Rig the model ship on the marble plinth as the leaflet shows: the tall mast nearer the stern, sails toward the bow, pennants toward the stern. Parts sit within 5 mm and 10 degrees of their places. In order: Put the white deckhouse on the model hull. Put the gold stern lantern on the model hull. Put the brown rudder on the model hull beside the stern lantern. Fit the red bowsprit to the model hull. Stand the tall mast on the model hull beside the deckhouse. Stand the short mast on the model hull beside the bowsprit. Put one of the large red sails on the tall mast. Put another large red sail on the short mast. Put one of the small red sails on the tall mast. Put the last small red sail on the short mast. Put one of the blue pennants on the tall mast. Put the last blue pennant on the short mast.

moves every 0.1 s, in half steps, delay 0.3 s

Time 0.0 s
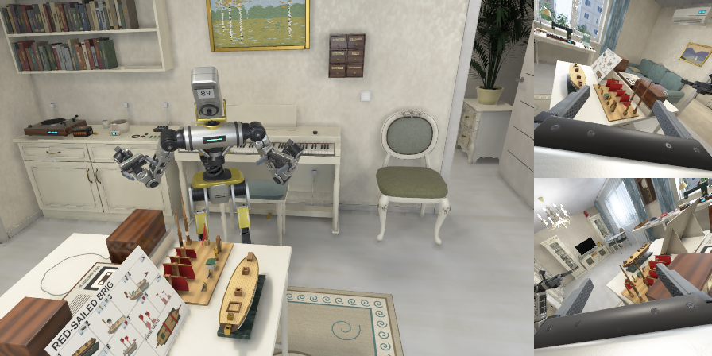C524 R357659627571507430431528433110e331707713 L492664635436507424424487563110e510713723

hold
R500494500 L500494500
R500480500e498482499 L500480500e501482498
R500466500e502464501 L500466500e498464501
R500462500e505458504 L500462500e494458505
R500470500e503466503 L500470500e497466503
R500484500e502482501 L500484500e499482502
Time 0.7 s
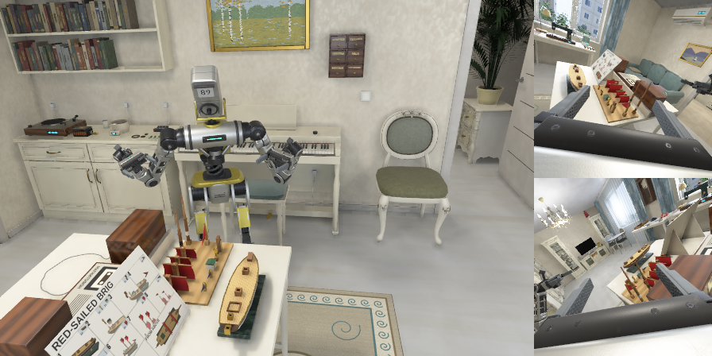C524 R357654627571507430431528433110e330703713 L492659635436507424424487563110e511709722

hold
hold
hold
B494500505
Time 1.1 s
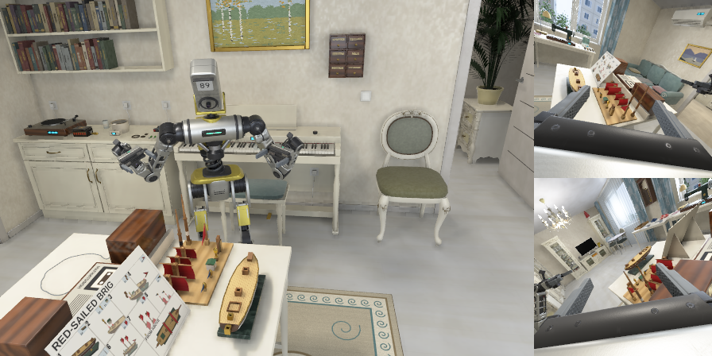C524 R357650627571507430431528433110e331698714 L492655635436507424424487563110e510705723

B482500514
B467499525
L500498506 B454499535
R499500502 B446498542
B442498544
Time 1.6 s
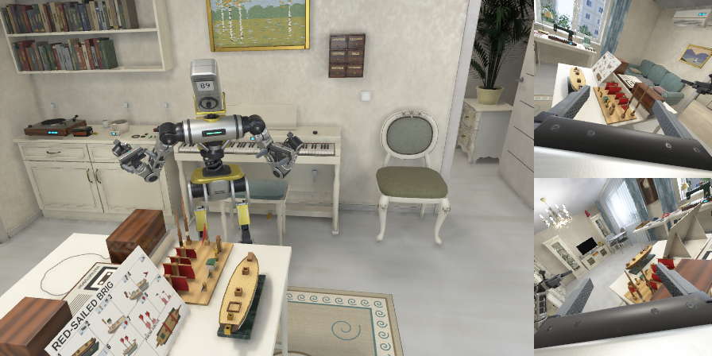C524 R358650629573507432433528431110e329698717 L493656642438507422422487561110e508705733

R500500500 B442498544
B447498541
B457498534
B469499524
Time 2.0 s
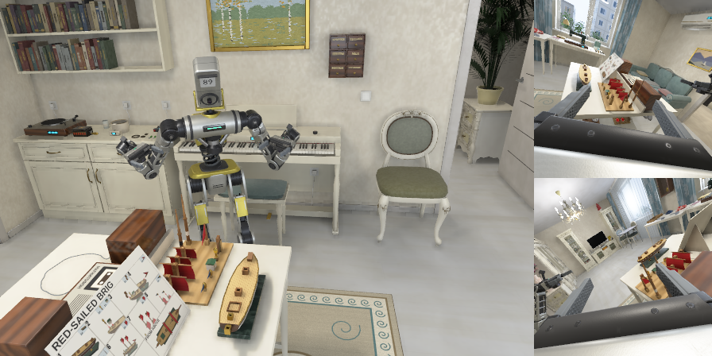C524 R364650646581507442443528423110e324698729 L496655675448507415415487551110e499705769

B484499513
R499500498 B496500506
B501500508
B501500516
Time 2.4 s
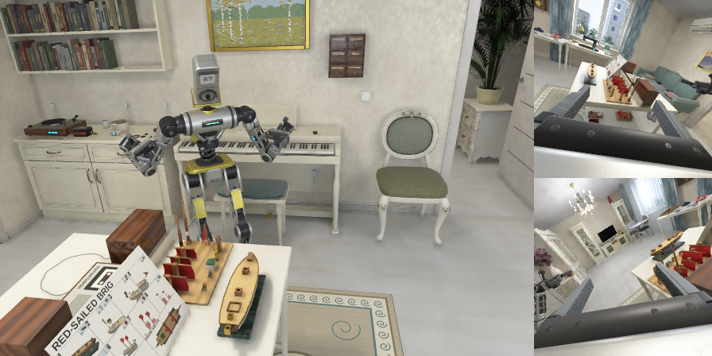C524 R366650657586507449450528418110e320698735 L495655698456507410411487543110e492705787

R501500502 B500500526
B500500536
B500500544
B500500551
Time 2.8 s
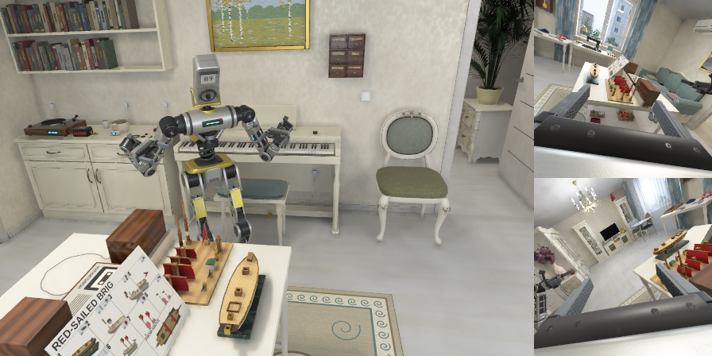C524 R370650656588507453453528416110e321698731 L497655702460507409409487539110e490705792

R502500501 B499500558
B499500565
L501500502 B500500570
B500500573
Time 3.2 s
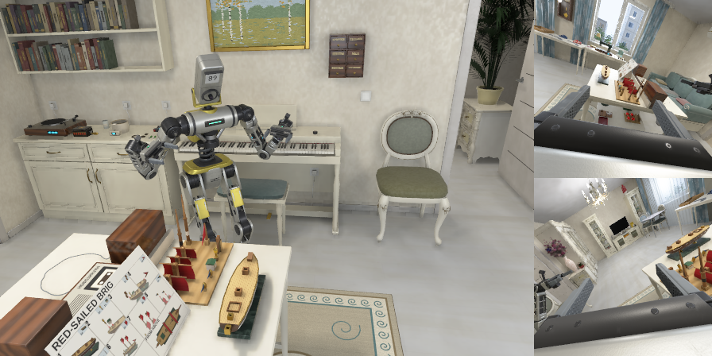C524 R383650652593507464463528411110e325698722 L504655713471507405405487528110e486705801

B500500576
B500500579
B500500581
B500500581
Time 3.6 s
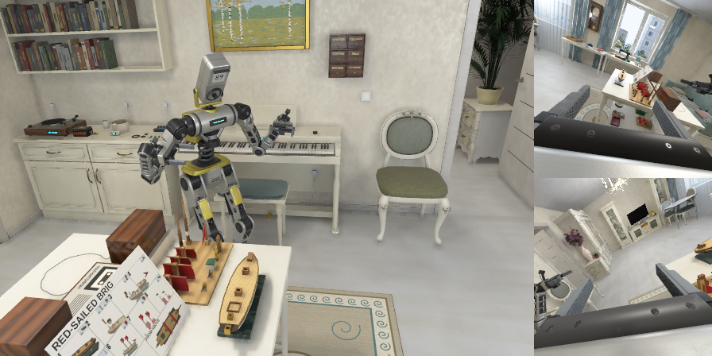C524 R410650650599507487485528405110e338698701 L513655738494507400401487505110e473705821

B500500580
B500500578
B500500574
B500500570
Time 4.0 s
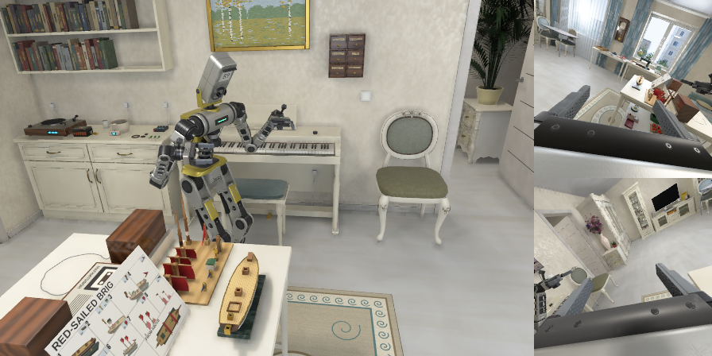C524 R437650654599507512509528404110e355698686 L515655765519507402403487480110e456705835

B500500566
B500500560
L501500498 B500500553
B500500545
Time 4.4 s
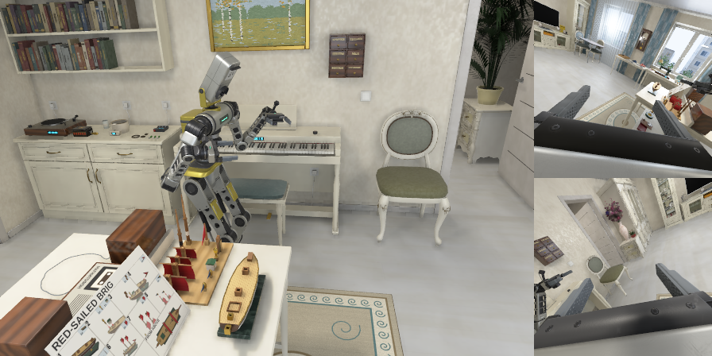C524 R458650662595507531528528408110e369698679 L512655787538507408409487461110e443705843

B500500538
B500500529
R499500498 L501500498 B500500520
B500500511
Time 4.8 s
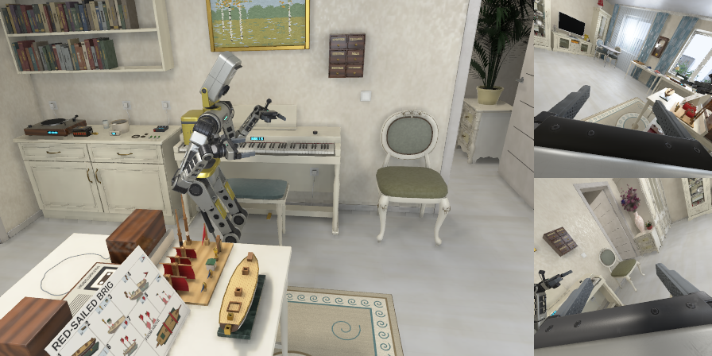C524 R473650672588507546543528414110e383698674 L507655804553507415416487447110e429705848

B501500503
B504500498
R500500500 B508500495
B513500493
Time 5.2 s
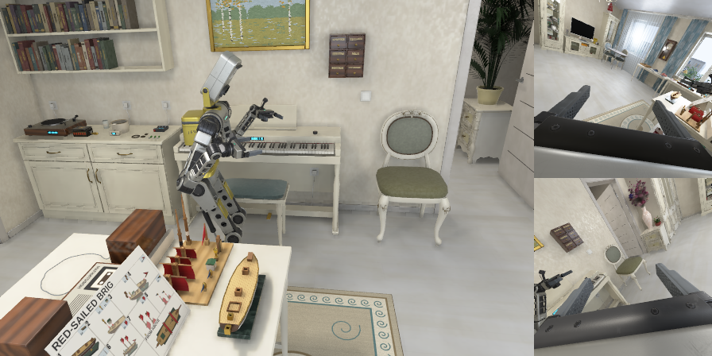C524 R479650677585507552548528417110e389698672 L504655810558507419420487441110e423705849

B518500490
B523500487
B527500485
B531499482
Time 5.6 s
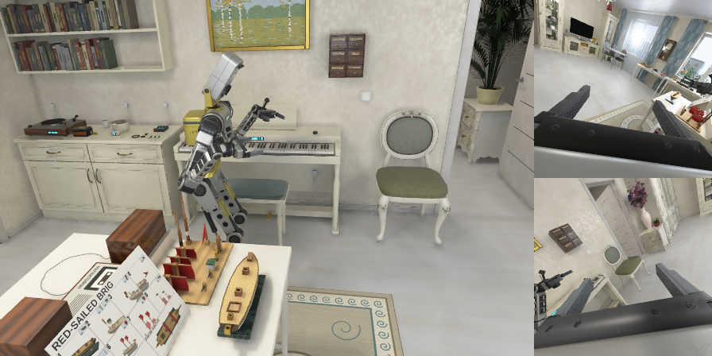C524 R481650676586507551547528416110e391698673 L508655809557507418419487442110e428705848

B535499480
R501500498 L501500498 B540499478
L502500499 B544499475
B547499473
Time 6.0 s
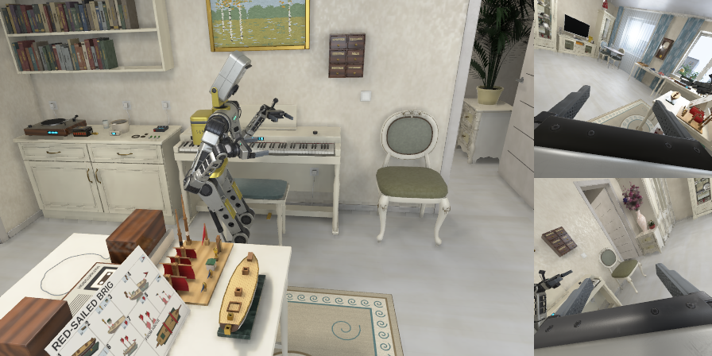C524 R489650672588507547543528414110e398698673 L521655803554507416417487446110e443705847

B550499471
B554499469
R500500500 B557498468
B560498466
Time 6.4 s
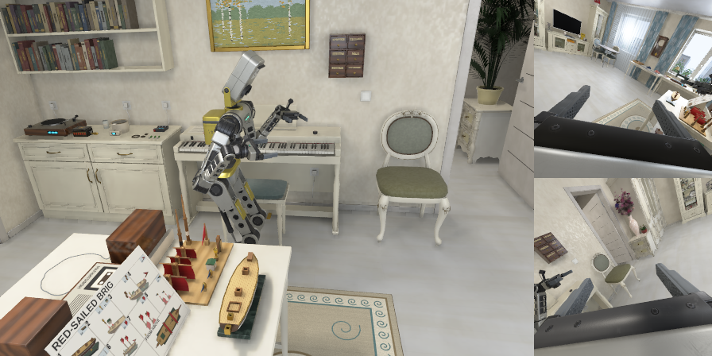C524 R502650663592507539536528411110e414698672 L546655791546507412413487453110e476705841

B562498464
B565498463
B567497462
B569497461
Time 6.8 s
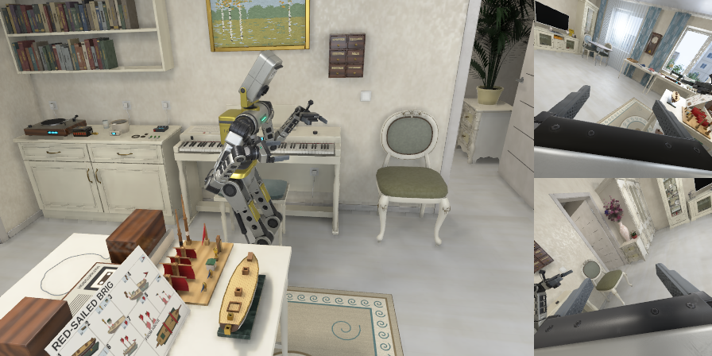C524 R517650651595507530527528408110e431698669 L574655774537507407408487463110e510705830

B571497460
B572498459
B573498458
B573497457
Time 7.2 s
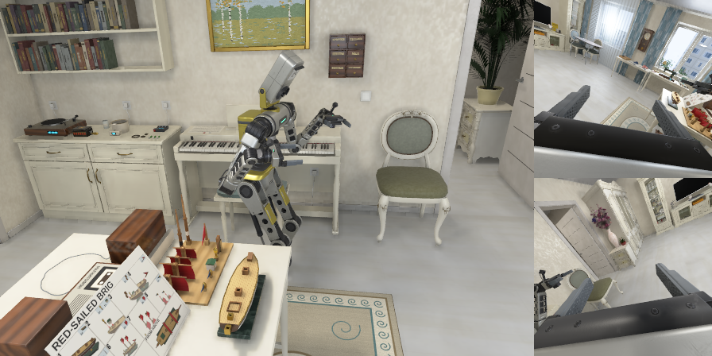C524 R533650636598507518516528405110e450698663 L604655751526507404404487474110e548705814

B574497457
B575497458
B575497458
B574497458
